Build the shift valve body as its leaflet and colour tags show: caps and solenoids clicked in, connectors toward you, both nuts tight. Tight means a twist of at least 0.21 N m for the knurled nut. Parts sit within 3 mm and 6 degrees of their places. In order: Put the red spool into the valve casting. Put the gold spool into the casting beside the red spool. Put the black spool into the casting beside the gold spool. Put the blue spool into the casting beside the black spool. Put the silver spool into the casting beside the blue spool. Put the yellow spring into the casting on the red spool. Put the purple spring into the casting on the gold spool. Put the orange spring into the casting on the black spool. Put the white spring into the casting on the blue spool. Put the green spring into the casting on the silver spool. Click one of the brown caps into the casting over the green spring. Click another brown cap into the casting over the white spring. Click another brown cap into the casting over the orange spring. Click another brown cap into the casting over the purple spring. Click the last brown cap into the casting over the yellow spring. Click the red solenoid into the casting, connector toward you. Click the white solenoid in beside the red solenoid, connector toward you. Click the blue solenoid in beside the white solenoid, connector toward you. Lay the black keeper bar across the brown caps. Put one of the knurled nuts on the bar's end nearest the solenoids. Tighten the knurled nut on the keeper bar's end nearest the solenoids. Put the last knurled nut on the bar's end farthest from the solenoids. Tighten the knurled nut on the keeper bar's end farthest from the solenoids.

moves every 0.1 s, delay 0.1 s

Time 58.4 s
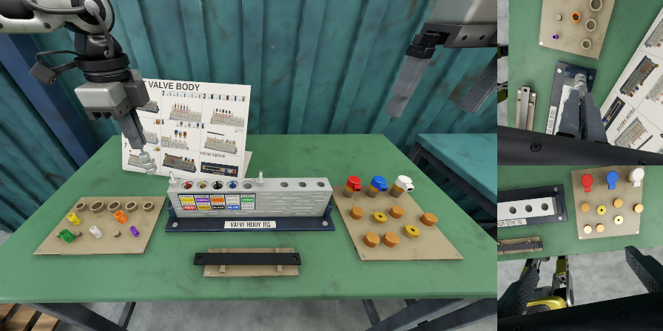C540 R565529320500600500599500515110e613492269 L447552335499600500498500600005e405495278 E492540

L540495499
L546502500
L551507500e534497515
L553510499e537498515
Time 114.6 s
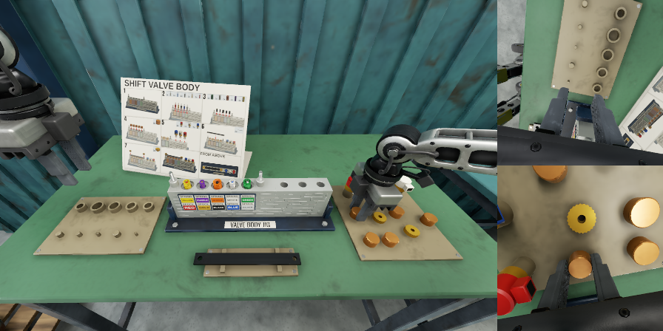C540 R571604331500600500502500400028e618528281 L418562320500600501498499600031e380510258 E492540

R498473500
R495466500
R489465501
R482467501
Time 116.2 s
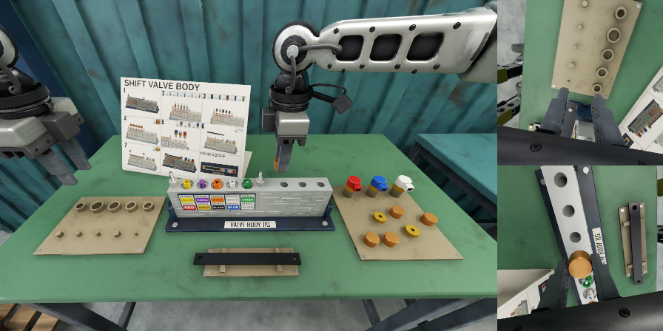C540 R514565334501600500502500400028e583507307 L418562320500600501498499600031e381510258 E492540

R467500502e470498509
R474506501e477502507
R483514501e485505505
R490519501
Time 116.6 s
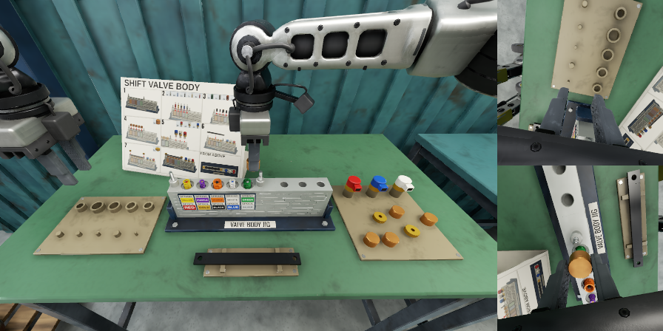C540 R501566334500600500502500400028e570506311 L418562320500600501498499600031e381510258 E492540

R495520501
R497516500
R499509499
R500503500
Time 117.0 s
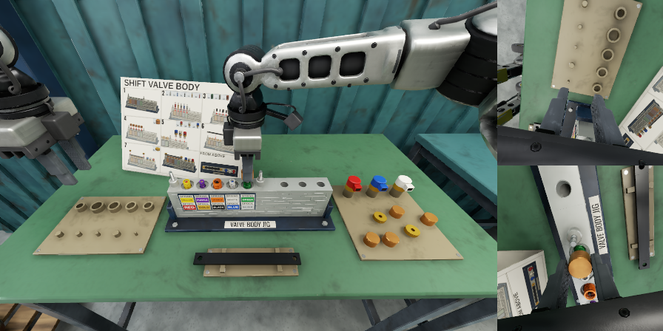C540 R498573334500600500502500400028e567509313 L418562320500600501498499600031e381510258 E492540

hold
hold
R501505501
R501511501
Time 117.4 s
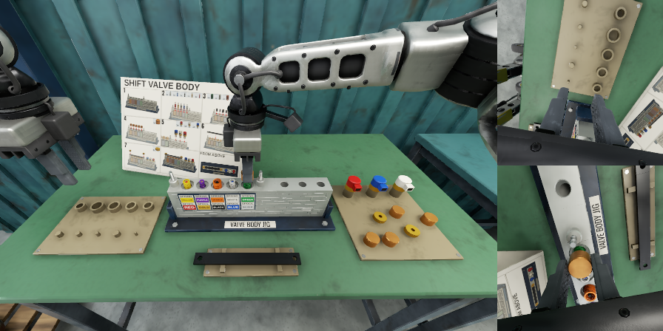C540 R499574334500600500502500400028e567510313 L418562320500600501498499600031e381510258 E492540

R501513500
R501511500
R500509500
R500508500
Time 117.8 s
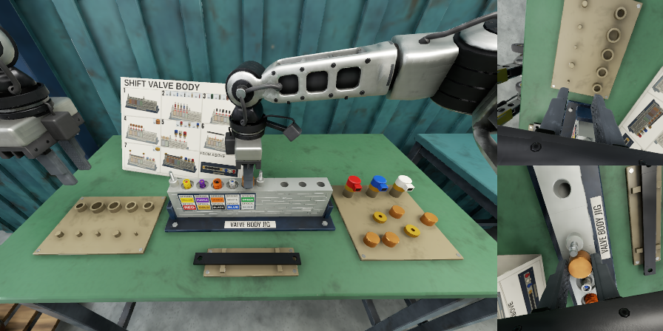C540 R499579335500600500502500400028e567512314 L418562320500600501498499600031e381510258 E492540

R501509500
R501511500
R501511500
hold
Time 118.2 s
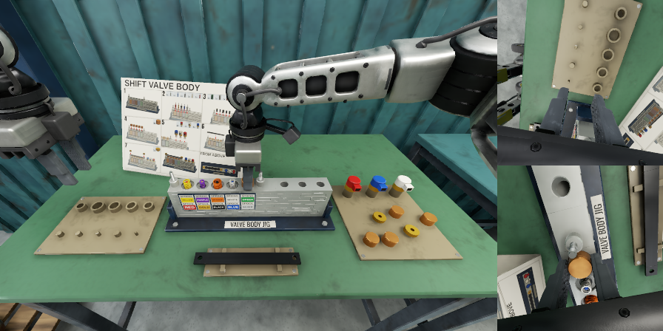C540 R499580335500600501502501400028e567513314 L418562320500600501498499600031e380510259 E492540

hold
hold
R501504500
R501499500
R501498500
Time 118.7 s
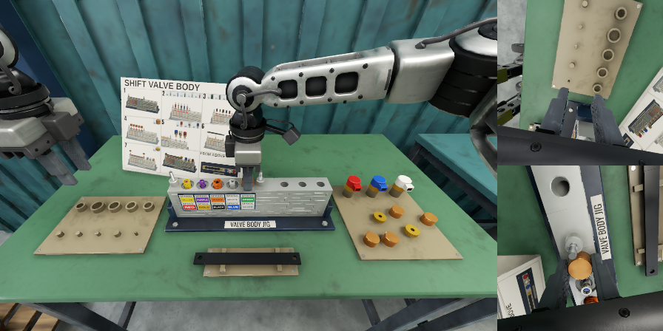C540 R499580335500600500502500400028e567513314 L418562320500600501498499600031e381510258 E492540

hold
hold
hold
R501498500499499500514
R501498500499499500513
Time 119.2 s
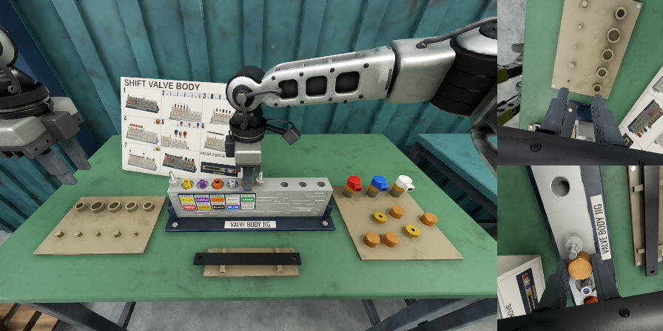C540 R499580334500600500502500400029e567513314 L418562320500600501498499600031e381510258 E492540

R501499500500500500500
hold
R499499500
R499493500
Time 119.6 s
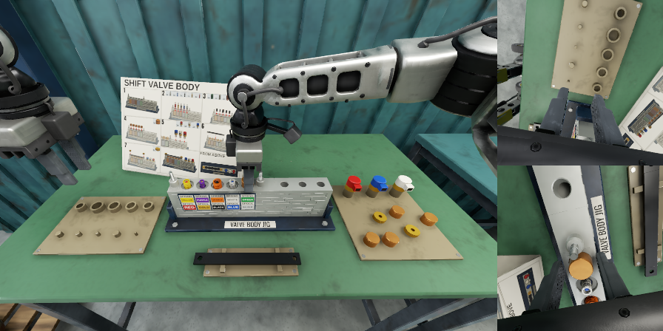C540 R499580335500600500502500400041e567513314 L418562320500600501498499600031e381510258 E492540

R500486500
R502481499
R504480499500500500506
R510483497
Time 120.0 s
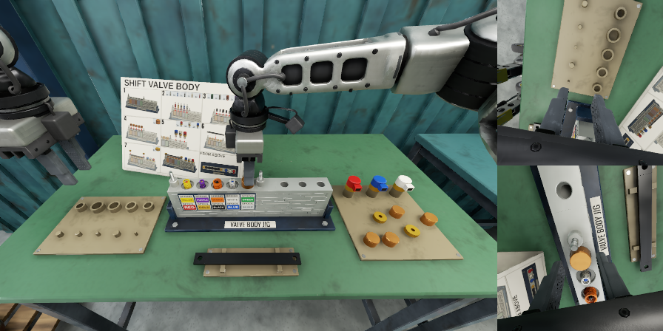C540 R499574334500600500502500400044e568511313 L418562320500600501498499600031e381510258 E492540

R517488495
R525493492
R531498490
R539504488e536500486
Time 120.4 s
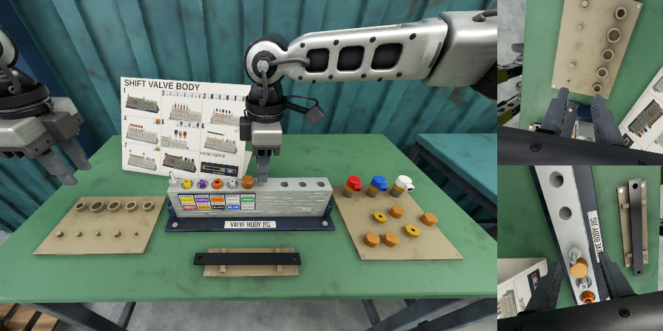C540 R508569332499600500502500400047e575508310 L418562320500600501498499600031e381510258 E492540

R545509487e541503482
R548512485e545508478
R549513484e544511475
R549514484
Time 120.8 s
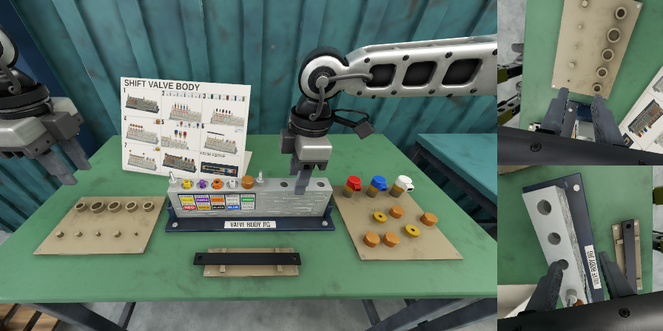C540 R530574325499600500502500400047e598511300 L418562320500600501498499600031e380510258 E492540

R549516485
R548519485
R547522485
R545525486
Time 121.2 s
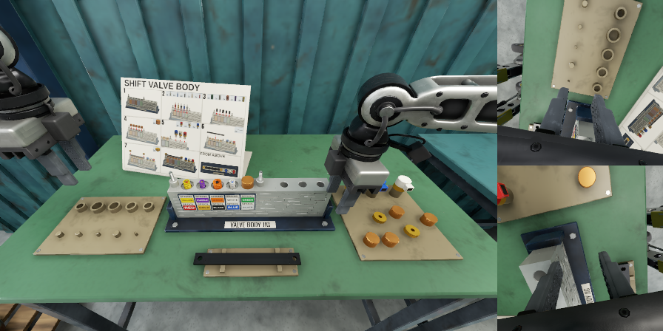C540 R548581320499600500502500400047e611517289 L418562320500600501498499600031e380510258 E492540

R542528487
R537527488
R532524490
R523518492
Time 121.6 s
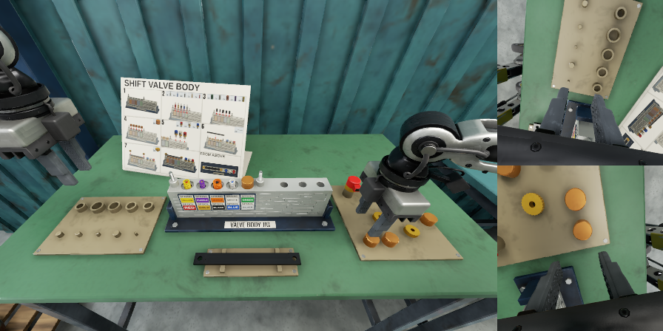C540 R566592314499600500502500400047e623526273 L418562320500600501498499600031e380510258 E492540

R515512495
R508506498
hold
R500500500
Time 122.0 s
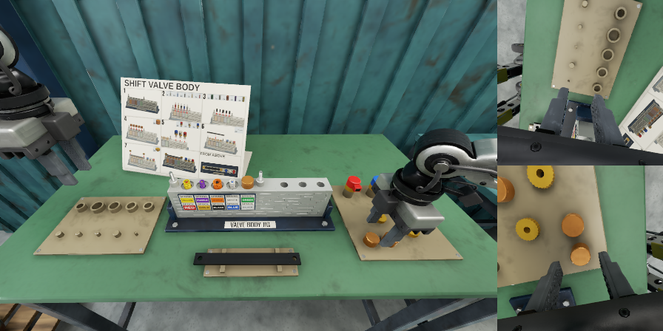C540 R572597313499600500502500400047e625530266 L418562320500600501498499600031e380510258 E492540

hold
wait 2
R499505500
R499511500500500499500
R499514500
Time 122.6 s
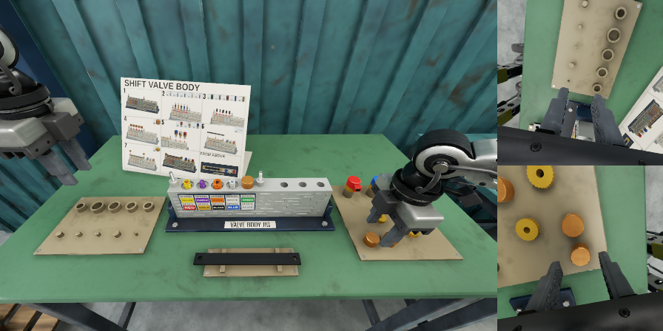C540 R571598312500600500502500400047e625530267 L418562320500600501498499600031e380510258 E492540

R499513500
R500511500
R500510500
R500506500
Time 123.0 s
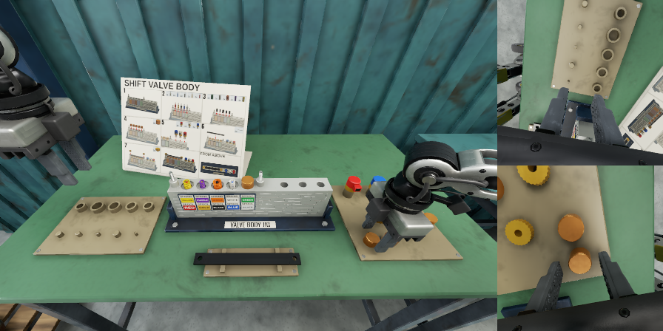C540 R571603312501600500502500400047e625530268 L418562320500600501498499600031e380510258 E492540

hold
hold
R500500500500501500460
R500500500500501500460
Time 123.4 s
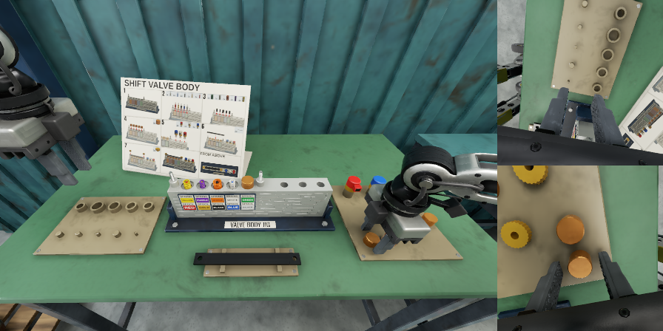C540 R571605312501600500502500400042e625530268 L418562320500600501498499600031e380510258 E492540

R500500500500500500472
hold
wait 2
R499491500
R497481501
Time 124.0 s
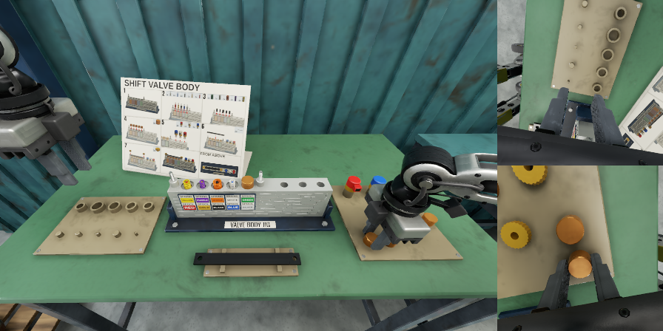C540 R571605312501600500502500400028e625530268 L418562320500600501498499600031e380510258 E492540

R490476503
R483474505e493489515
R474474507e488483525
R466474510
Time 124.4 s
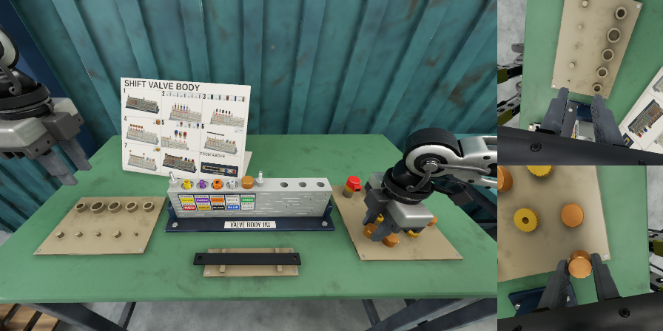C540 R567595314500600500502500400028e624528271 L418562320500600501498499600031e380510258 E492540

R460473512
R456472512
R453474513
R452476513
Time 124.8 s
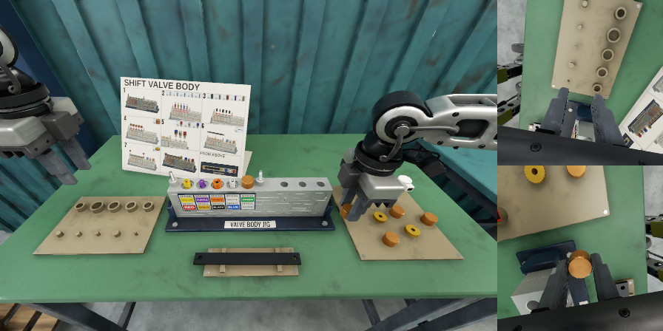C540 R551583318501600500502500400028e614519286 L418562320500600501498499600031e381510258 E492540

R451478514
R450479514e457481530
R450481514e456482526
R450482514e455486522
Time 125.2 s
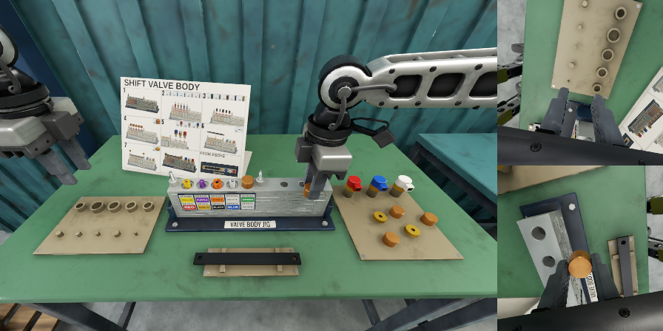C540 R529573324501600500502500400028e597511301 L418562320500600501498499600031e380510258 E492540

R451485514500500501500e455490519
R452489514
R456497512
R461505511
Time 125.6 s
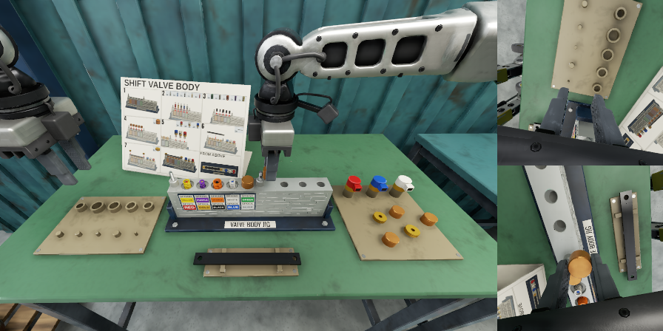C540 R505567330500600499502499400028e572506311 L418562320500600501498499600031e381510258 E492540

R467512510
R472515508
R481514506
R489510504
